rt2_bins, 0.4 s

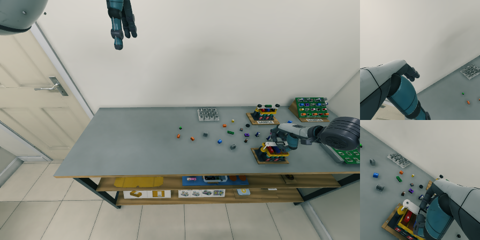R 557 -494 108, 0 1 -100, 100 7 0, 6, tips 25 38 132, 27 74 135, 9 56 79. L 655 159 553, 0 0 -100, -100 0 0, 119, tips 21 14 152, 30 -130 154, 6 -130 154. Base. Camera 187 -1 646, 72 -1 -70, -2 -100 0

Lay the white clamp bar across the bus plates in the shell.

0 128 129 123 128 128 128 255 128 128 128 128 128 128 128 128 128 128 128 128 128 128 128 0 128 128 128 128 128 128 128 128 128 128 128 128
